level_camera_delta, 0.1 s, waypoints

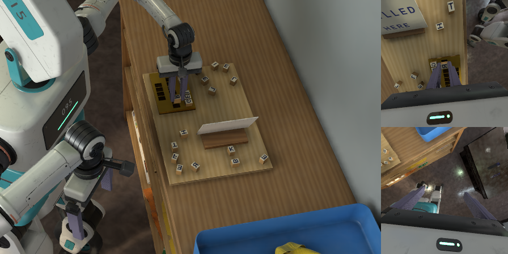R -142 1197 705, 0 100 0, -37 0 -93, 128. L 52 1436 1267, 0 100 0, -97 0 -23, 21. Base. Camera 1507, 5 78 62, 100 -7 0

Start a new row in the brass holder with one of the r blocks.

L500503500500499500479 B500500500
